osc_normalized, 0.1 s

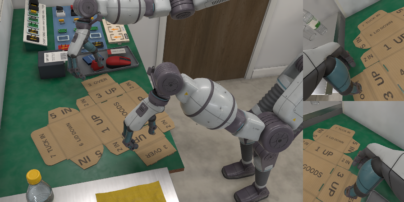R 898 -183 906, -38 23 -90, 87 42 -26, 73, tips 22 12 154, 30 105 155, 6 105 155. L 771 210 890, -18 -6 -98, -92 -33 19, 56, tips 22 -20 154, 30 -96 155, 6 -96 155. Base. Camera 980 914 1731, -23 -70 -68, -96 26 6

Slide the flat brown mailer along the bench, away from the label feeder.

[0.032, 0.008, -0.061, 0.035, 0.055, 0.016, -0.24, 0.000, 0.000, 0.000, 0.000, 0.000, 0.000, 0.000, 0.000, 0.000, 0.020, 0.002, -0.060, 0.000, 0.016, 0.000, 0.06, 0.000, 0.000, 0.000, 0.000, 0.000, 0.000, 0.000, 0.000, 0.000, 0.000, 0.000, 0.000]
